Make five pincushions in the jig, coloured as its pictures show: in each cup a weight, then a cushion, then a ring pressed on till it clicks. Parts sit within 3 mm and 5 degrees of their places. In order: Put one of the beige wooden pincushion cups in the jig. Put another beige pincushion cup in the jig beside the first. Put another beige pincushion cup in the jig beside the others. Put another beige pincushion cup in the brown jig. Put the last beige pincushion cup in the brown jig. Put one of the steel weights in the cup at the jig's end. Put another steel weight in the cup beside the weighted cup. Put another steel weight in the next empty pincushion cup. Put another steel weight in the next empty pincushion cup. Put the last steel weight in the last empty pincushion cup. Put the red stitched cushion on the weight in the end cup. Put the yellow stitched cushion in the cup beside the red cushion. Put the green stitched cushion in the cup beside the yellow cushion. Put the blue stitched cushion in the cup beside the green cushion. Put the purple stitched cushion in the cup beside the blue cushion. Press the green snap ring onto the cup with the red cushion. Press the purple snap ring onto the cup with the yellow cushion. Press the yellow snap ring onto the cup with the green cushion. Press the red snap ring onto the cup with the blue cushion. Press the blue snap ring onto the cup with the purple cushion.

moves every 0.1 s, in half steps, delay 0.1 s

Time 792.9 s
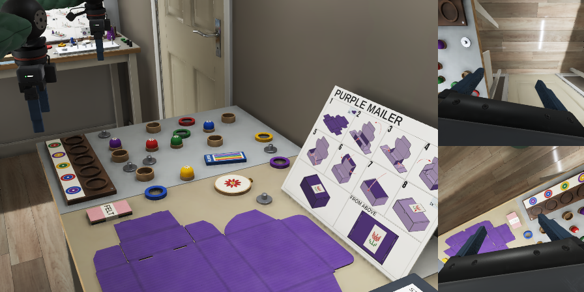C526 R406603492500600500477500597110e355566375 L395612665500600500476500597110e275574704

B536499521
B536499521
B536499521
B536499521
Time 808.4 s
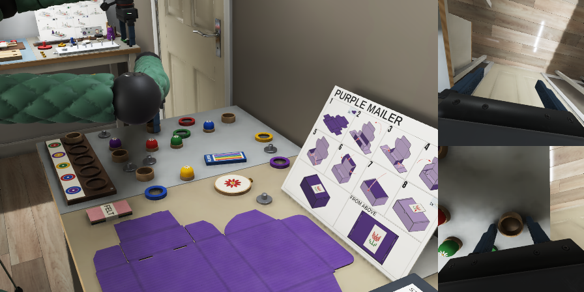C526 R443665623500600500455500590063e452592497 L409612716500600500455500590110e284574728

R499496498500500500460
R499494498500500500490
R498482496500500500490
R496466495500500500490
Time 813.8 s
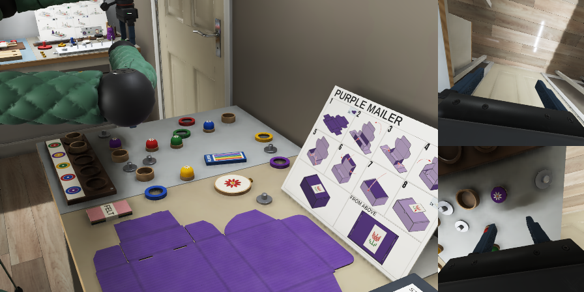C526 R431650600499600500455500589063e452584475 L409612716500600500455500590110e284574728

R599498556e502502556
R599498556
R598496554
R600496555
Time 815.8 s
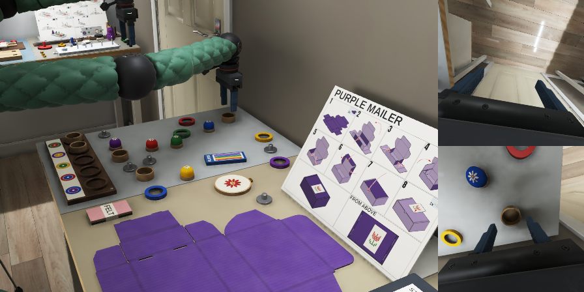C526 R507655643500600500455500589063e445590531 L409612716500600500455500590110e284574728

hold
hold
R496508495
R495520494
R496532495
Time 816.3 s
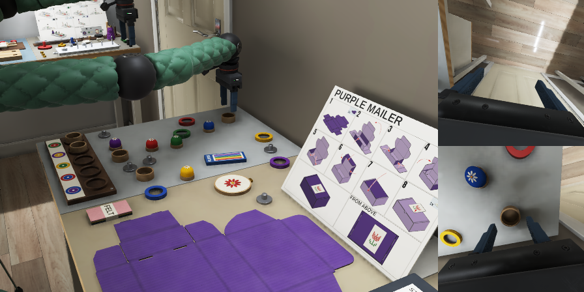C526 R507655643500600500455500590063e445590531 L409612716500600500455500590110e284574728

R496534497
R496530497
R498520496
R498510496
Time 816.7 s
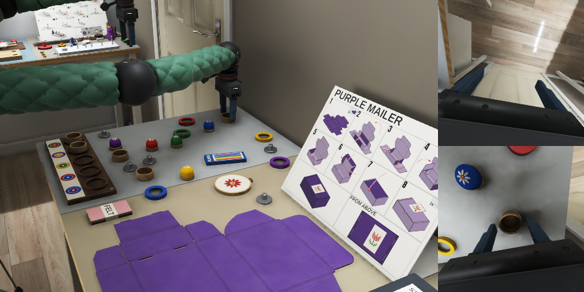C526 R507663643500600500455500590063e445594531 L410612716500600500455500590110e284574728

R498504496
hold
R499498498500500500460
R497496499500500500460
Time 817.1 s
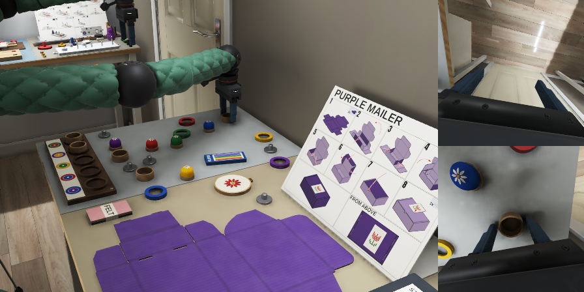C526 R507665643500600500455500590063e444595531 L409612716500600500455500590110e284574728

R496496497500500500460
R498496496500500500490
R498494496500500500490
R498480496500500500490
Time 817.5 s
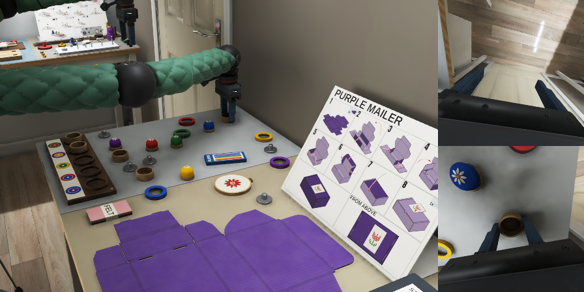C526 R507665643500600500455500590048e444595532 L409612716500600500455500590110e284574728

R496462495
R482444484
R464436470e510468469
R441446450e519472436
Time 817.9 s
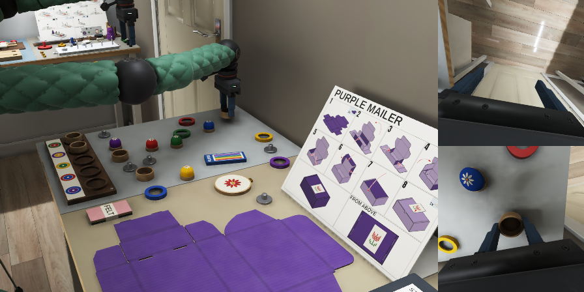C526 R505659642500600500455500590048e445592529 L410612716500600500455500590110e284574728

R421466435
R407486424
R408490426
R405496425
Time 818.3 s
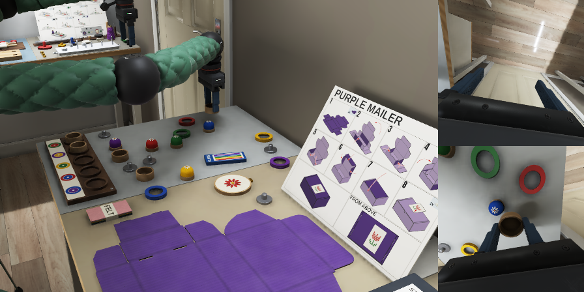C526 R493651632501600500455500590048e451586509 L409612716500600500455500590110e284574728

R404498426
R403498424
R405498425
R405500423
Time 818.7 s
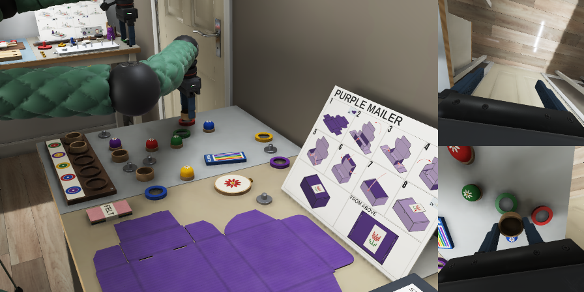C526 R471651615501600500455500589048e453585490 L409612716500600500455500590110e284574728

R405500425e498504435
R405498425e496504440
R405498425e495500443
R405502425 Le519508498
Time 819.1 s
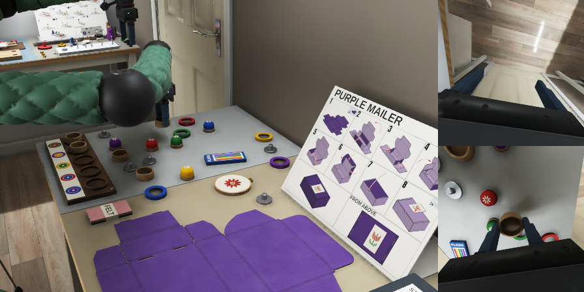C526 R452650600501600500455500590048e452584473 L410612716500600500455500590110e284574728

R405498423
R405502425
R405498425e491502447
R405498425e490504454
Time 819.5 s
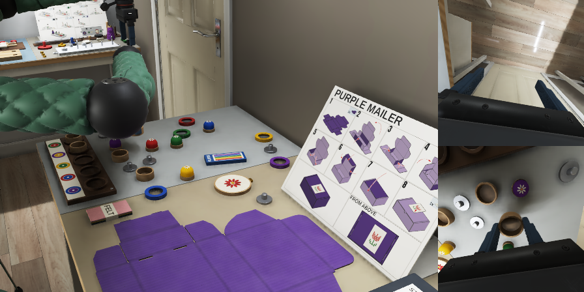C526 R432651585501600500455500590048e450585460 L409612716500600500455500590110e284574728

R405498425e490502454
R406500427
R406502427
R423512439
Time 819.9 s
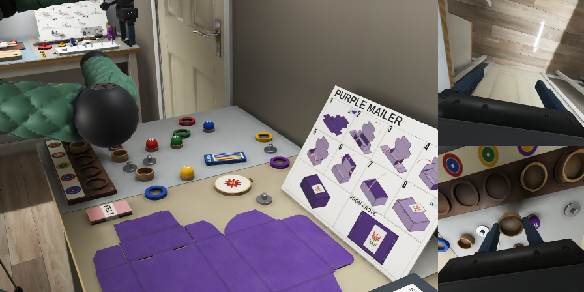C526 R413651570501600500455500590048e447584449 L410612716500600500455500590110e284574728

R446518455
R470520474
R485516487
R494510496
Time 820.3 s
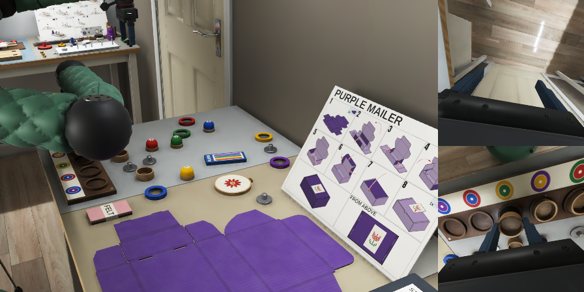C526 R401654560500600500455500590048e446587443 L409612716500600500455500589110e284574728

hold
hold
R499498498
hold
hold
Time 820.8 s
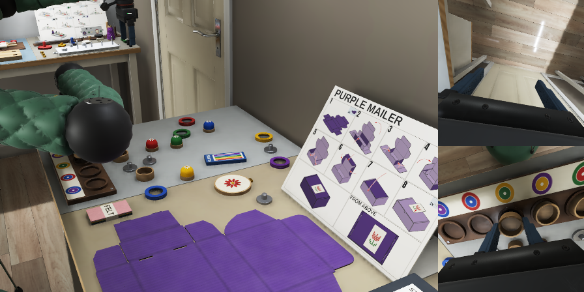C526 R400656560500600500455500590048e446588443 L409612716500600500455500590110e284574728

hold
R499504498
R499510498
R499514498
R499516498
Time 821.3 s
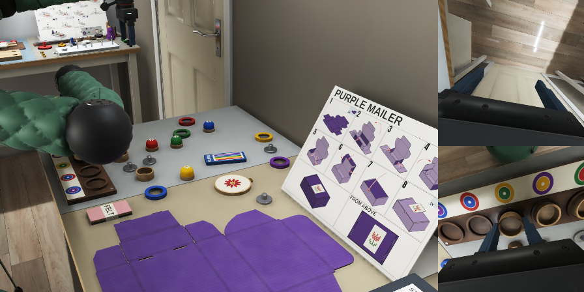C526 R400658560500600500455500590048e446589443 L409612716500600500455500590110e284574728

R499516498
R499514498
R499510498
R499504498
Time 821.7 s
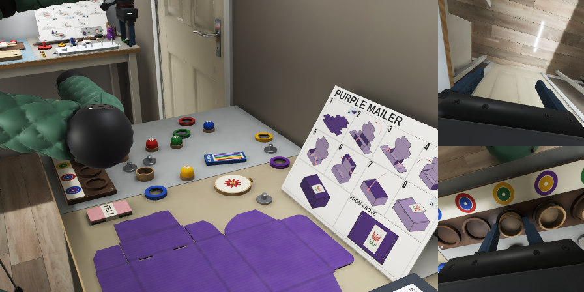C526 R400661560500600500455500589048e446591444 L409612716500600500455500590110e284574728

R499502498
hold
hold
R499502498500500500515
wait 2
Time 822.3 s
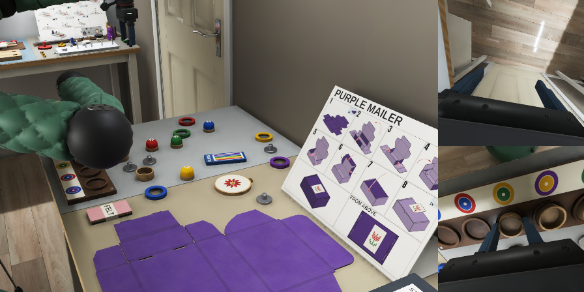C526 R400661560500600500455500589054e446591444 L409612716500600500455500590110e284574728

hold
R499494498
R499482498
R506466499
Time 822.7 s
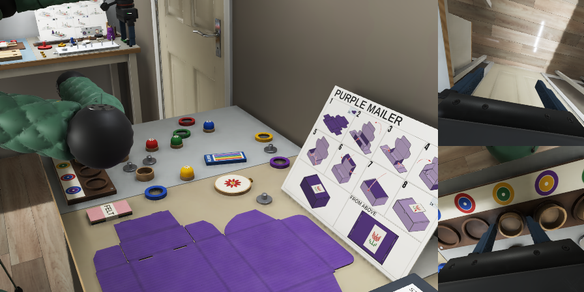C526 R400661560500600500455500589063e446591444 L410612716500600500455500590110e284574728

R518452505
R536450512
R558458521e503476505
R574476527e502484510
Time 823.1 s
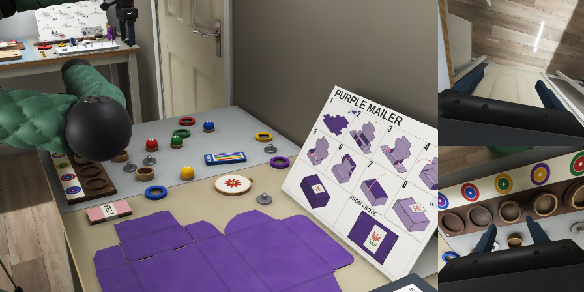C526 R404653561500600500455500589063e446587443 L409612716500600500455500590110e284574728

R580490529e504498514
R574504525e505506511
R555514519
R534520511
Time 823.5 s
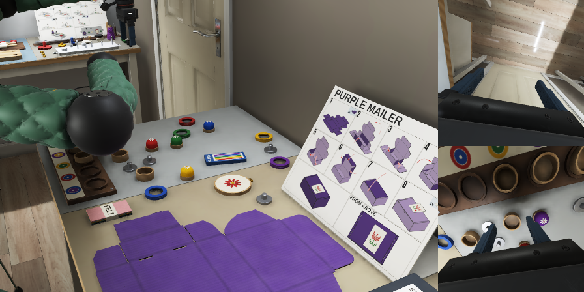C526 R422651568499600500455500589063e446585445 L410612716500600500455500590110e284574728

R515516504
R504510500
hold
hold
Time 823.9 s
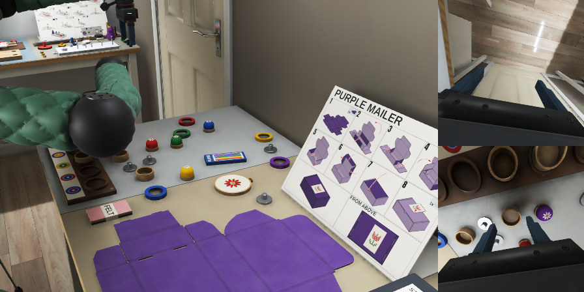C526 R425655569500600500455500589063e446587446 L409612716500600500455500590110e284574728

R498498496
hold
hold
R499498498
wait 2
R499510498
R499522498
R499532498
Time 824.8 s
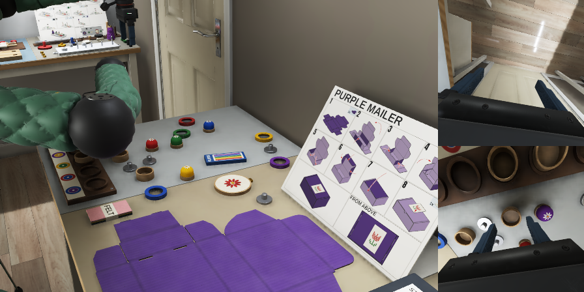C526 R425656569500600500455500589063e447587446 L409612716500600500455500590110e284574728

R499534498
R498528496
R499520498
R499512498
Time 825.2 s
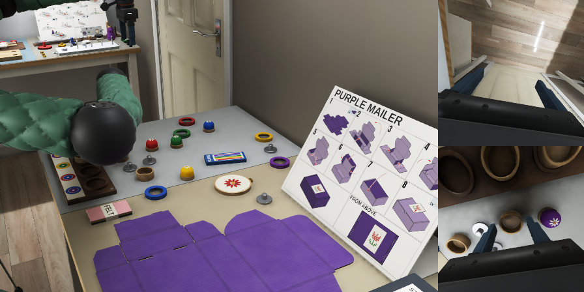C526 R425663569500600500455500589063e447591446 L410612716500600500455500590110e284574728

R499506498
hold
R499498498
R499498498502500499460
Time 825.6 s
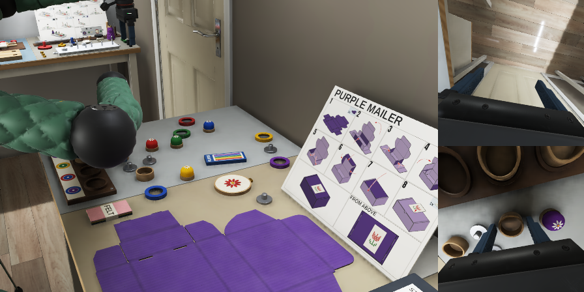C526 R425665569500600500455500589063e447592446 L409612716500600500455500590110e284574728

R499498498502500499460
R498498496500500500460
R498498496500500500490
R499490498500500500490
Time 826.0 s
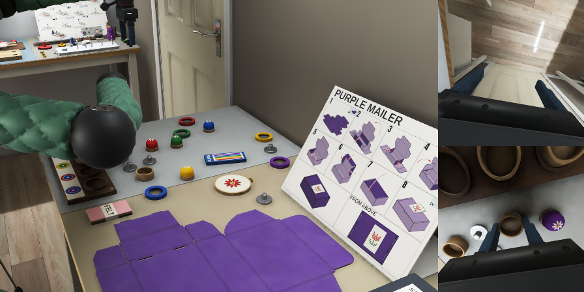C526 R425665569500600500455500589048e446592446 L409612716500600500455500590110e284574728

R499476498500500500490
R494458492e501478497
R487442477
R475442456
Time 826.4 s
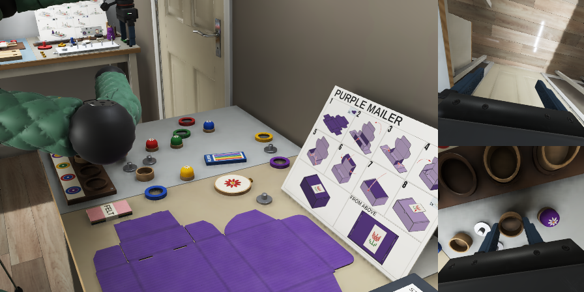C526 R424659568500600500455500589048e446590445 L410612716500600500455500590110e284574728

R460454433
R450474417
R446488408e468500422
R452502416e468502431
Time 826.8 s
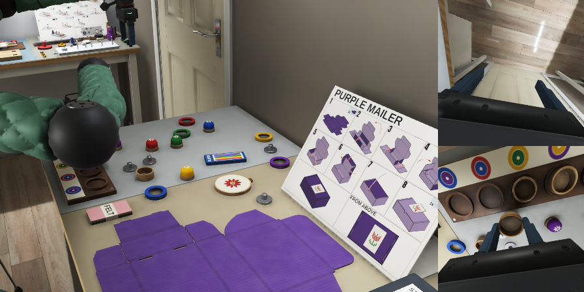C526 R416651554500600501455500589048e442586433 L409612716500600500455500590110e284574728

R464514437e475506450
R477520460
R488518479
R494514492
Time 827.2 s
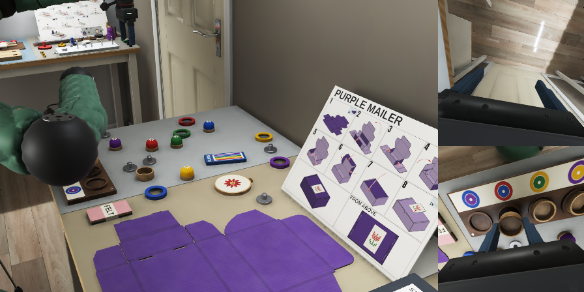C526 R409654543500600500455500589048e436587421 L409612716500600500455500589110e284574728

hold
hold
R499498498
hold
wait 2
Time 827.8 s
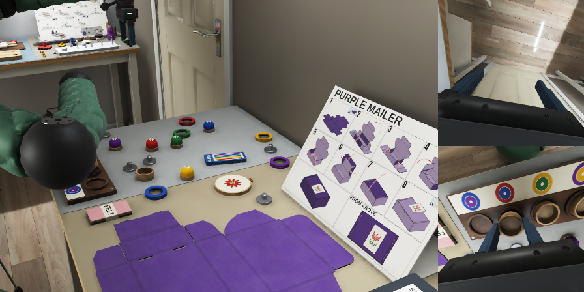C526 R409656542500600500455500589048e435588420 L410612716500600500455500590110e284574728

hold
R500504500
R500510500
R499514498
R499514498
R499516498
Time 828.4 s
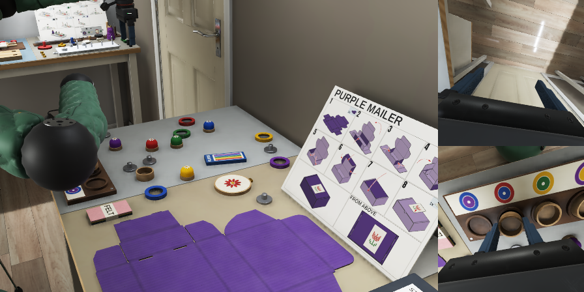C526 R409658542500600500455500589048e436589420 L410612716500600500455500590110e284574728

R499514498
R499510498
R497506499
hold
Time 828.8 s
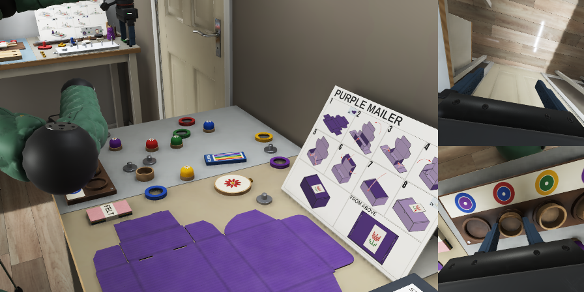C526 R409661542500600500455500589048e436590420 L410612716500600500455500590110e284574728

hold
hold
R499502498500500500515
hold
hold
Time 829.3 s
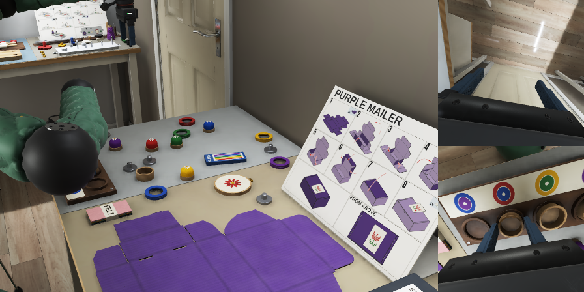C526 R409661542500600500455500589054e436591420 L410612716500600500455500590110e284574728

hold
R499494498
R499482498
R508464498
R522450496
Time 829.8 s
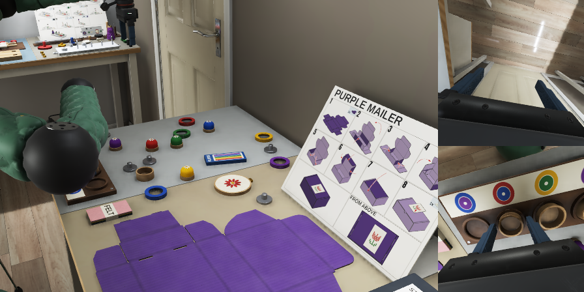C526 R409660543500600500455500589063e436590420 L410612716500600500455500590110e284574728

R545448497
R569460497e495480489
R586476495e493484490
R594488494
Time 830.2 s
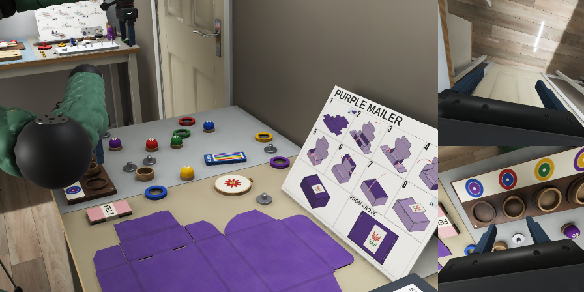C526 R418651542500600500455500589063e434586417 L409612716500600500455500590110e284574728

R594498494
R595498495
R583506494
R562516495
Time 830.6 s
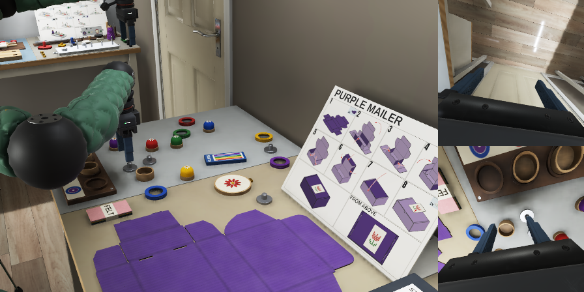C526 R438650541499600500455500589063e433585415 L410612716500600500455500590110e284574728

R539520497
R519516498e508502512
R505510497
R500504500
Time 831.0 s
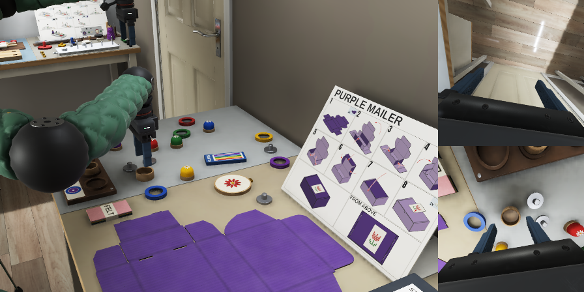C526 R448654541499600500455500589063e433586416 L410612716500600500455500590110e284574728

hold
hold
hold
hold
R496510497
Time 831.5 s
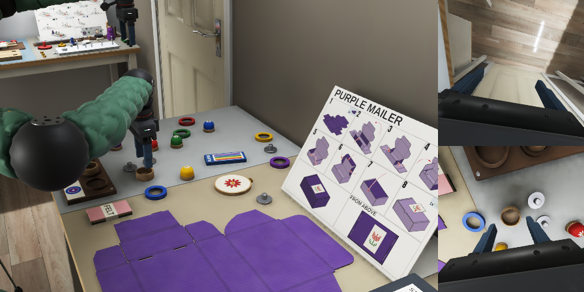C526 R448655541500600500455500589063e433586416 L410612716500600500455500590110e284574728

R496522497
R496532497
R499534498
R499530498
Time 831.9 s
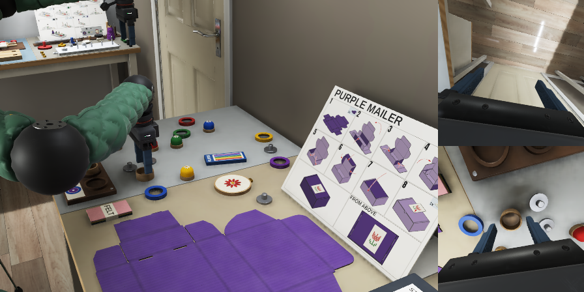C526 R448660541500600500455500589063e433588416 L410612716500600500455500590110e284574728

R497520499
R497512499
R498506501
R500500500
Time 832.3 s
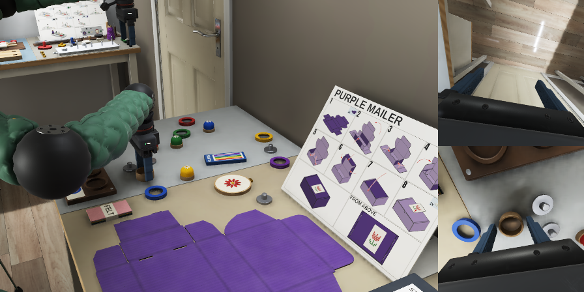C526 R448665541500600500455500589063e433590416 L410612716500600500455500590110e284574728

hold
R499496498500500500460
R497498499500500500460
R497498499500500500460
R499498498500500500460
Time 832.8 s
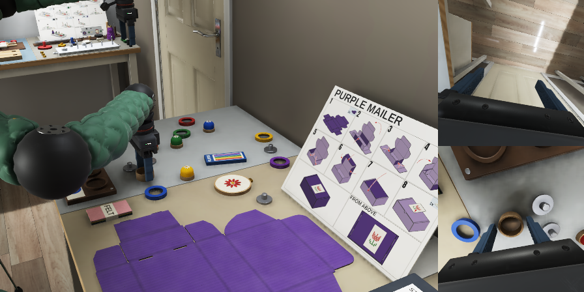C526 R448665541500600500455500589063e433590417 L410612716500600500455500590110e284574728

R499496498500500500490
R499496498500500500490
R499494498500500500490
R499482498
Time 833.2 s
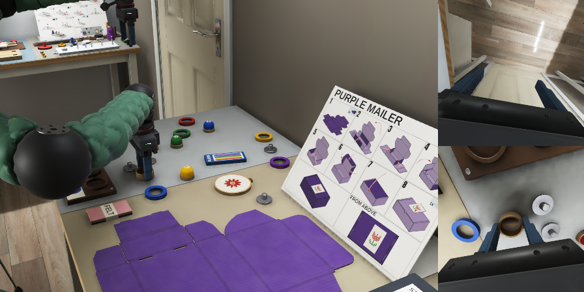C526 R448665541500600500455500589049e433590417 L410612716500600500455500590110e284574728

R495466498
R482450491
R464440479e492476484
R437446465
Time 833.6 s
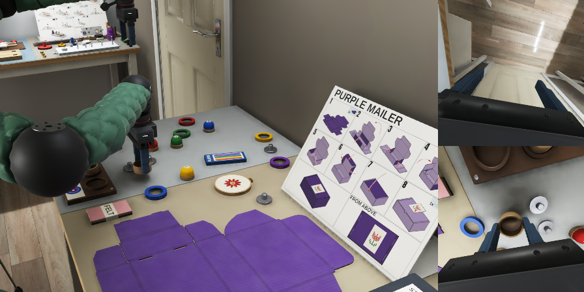C526 R446659540500600500455500589049e433588415 L410612716500600500455500590110e284574728

R414464454
R403484448500500500500
R406498449
R420510456e476506467
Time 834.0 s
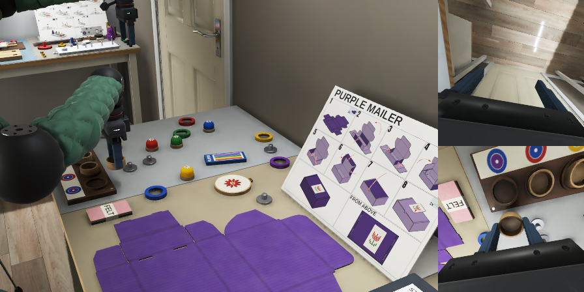C526 R428651531501600500455500589049e427586406 L409612716500600500455500590110e284574728

R441518468e484504479
R466520483
R483518492
hold
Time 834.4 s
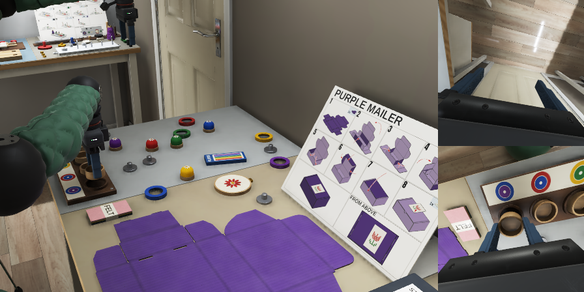C526 R418655525500600500455500589049e422587400 L409612716500600500455500589110e284574728

R499502498
hold
R497500499
hold
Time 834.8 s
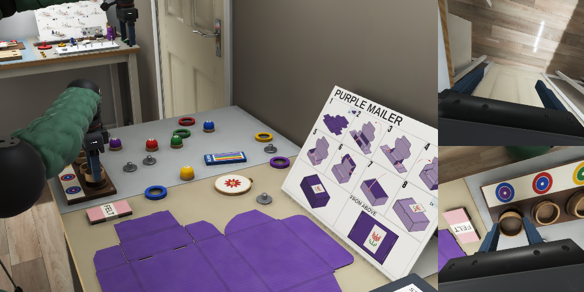C526 R418656525500600500455500590049e421587399 L410612715500600500455500590110e285574728

hold
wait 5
R498506501
R498514501
R500520500
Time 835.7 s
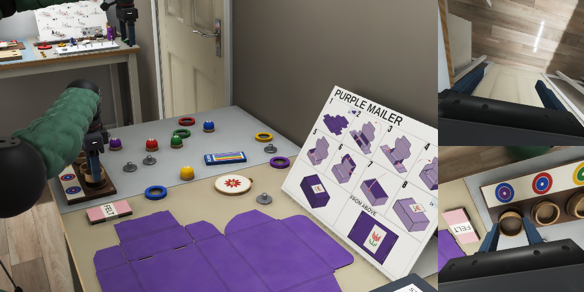C526 R417656525500600500455500589049e422588400 L410612716500600500455500590110e284574728

R499520498
R499516498
R497510499
hold
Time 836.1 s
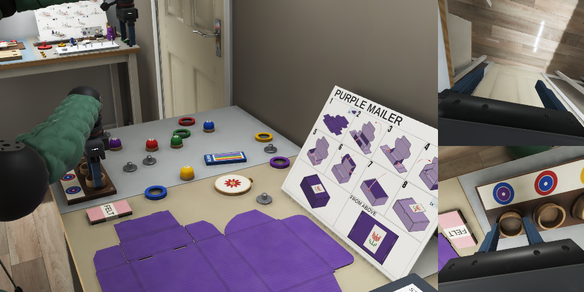C526 R418661525500600500455500589049e422589400 L410612716500600500455500590110e285574728

hold
hold
R499500498500500500514
hold
hold
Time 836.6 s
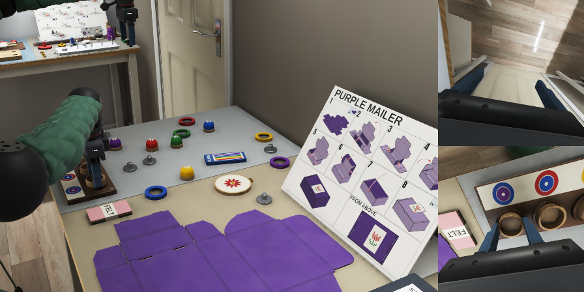C526 R418661525500600500455500589050e422589400 L410612716500600500455500590110e285574728

hold
R499492498
R499478498
R511460504
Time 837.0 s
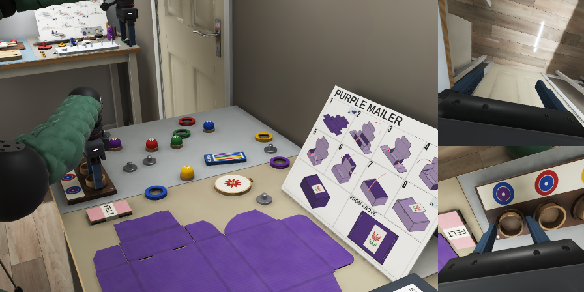C526 R418661525500600500455500589063e422589400 L410612716500600500455500590110e285574728

R531446514500504500500
R557448528500506500500
R580464540500506500500e534484544 Le514502498
R596482546500506500466e540488552
